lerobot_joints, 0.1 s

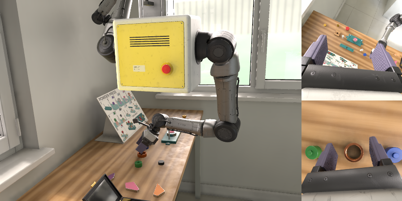R joints 17 7 -85 100 -142 59 -32, 143 175 52, -25 59 -77, 92 40 0, 68. L joints 150 -5 125 113 -111 -100 37, 419 360 615, 33 -75 -57, -91 -40 0, 94. Torso joints 534. Base. Camera -1009 -395 620, 89 39 -25, 39 -92 -4
{"right_j1.pos": 17.4, "right_j2.pos": 7.4, "right_j3.pos": -85.2, "right_j4.pos": 99.7, "right_j5.pos": -142.2, "right_j6.pos": 58.8, "right_j7.pos": -32.3, "right_grip.pos": 73, "left_j1.pos": 150.1, "left_j2.pos": -4.9, "left_j3.pos": 125.2, "left_j4.pos": 112.7, "left_j5.pos": -111.5, "left_j6.pos": -100.3, "left_j7.pos": 36.9, "left_grip.pos": 100, "t1.pos": 534.0, "forward.pos": 0.0, "left.pos": 0.0, "turn_left.pos": 0.0}

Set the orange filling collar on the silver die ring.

{"right_j1.pos": 17.2, "right_j2.pos": 7.2, "right_j3.pos": -85.5, "right_j4.pos": 97.2, "right_j5.pos": -141.4, "right_j6.pos": 57.1, "right_j7.pos": -33.6, "right_grip.pos": 64, "left_j1.pos": 150.1, "left_j2.pos": -4.9, "left_j3.pos": 125.2, "left_j4.pos": 112.7, "left_j5.pos": -111.5, "left_j6.pos": -100.3, "left_j7.pos": 36.9, "left_grip.pos": 100, "t1.pos": 533.9, "forward.pos": -0.2, "left.pos": -0.1, "turn_left.pos": 0.0}
